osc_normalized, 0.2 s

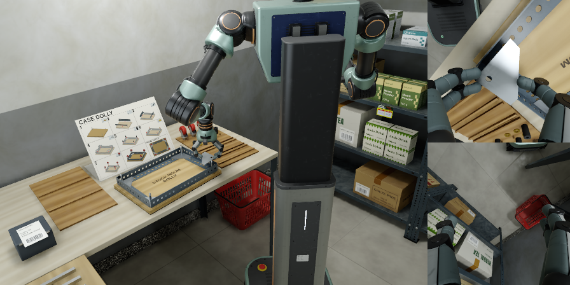R 514 -300 221, 0 0 -100, 0 100 0, 126, tips 0 -75 146, 12 74 147, -12 74 147. L 209 356 84, 0 0 -100, 12 99 0, 49, tips 0 35 132, 12 -32 132, -12 -32 131. Base. Camera -1214 288 895, 89 2 -46, 0 -100 -6

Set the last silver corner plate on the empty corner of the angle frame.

[-0.002, -0.001, 0.001, 0.000, 0.000, 0.000, -1.00, 0.000, 0.000, 0.000, 0.000, 0.000, 0.000, 0.000, 0.000, 0.000, -0.040, 0.004, -0.009, 0.000, 0.001, -0.007, 0.45, 0.000, 0.000, 0.000, 0.000, 0.000, 0.000, 0.000, 0.000, 0.000, 0.000, 0.000, 0.000]
